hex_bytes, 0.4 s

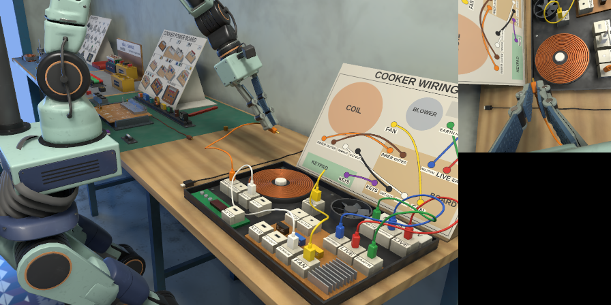R 97 314 986, 49 85 -21, -67 21 -71, 11. Base. Camera 1257, 0 38 93, 100 0 0

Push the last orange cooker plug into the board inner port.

A409567E66DF6E8B44FFF800800800
